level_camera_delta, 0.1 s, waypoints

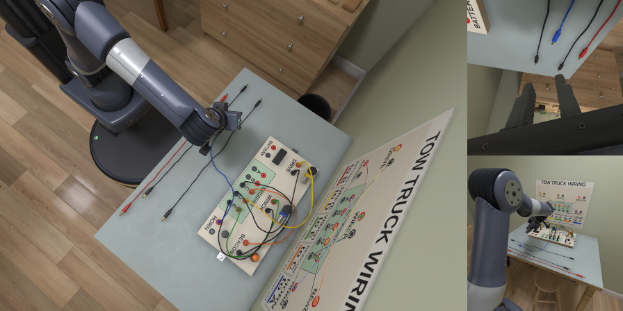R 38 669 347, 35 77 54, -94 27 22, 28. Base. Camera 831, 7 95 31, 100 -7 0

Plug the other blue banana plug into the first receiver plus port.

R520530550529523508500 B500500500
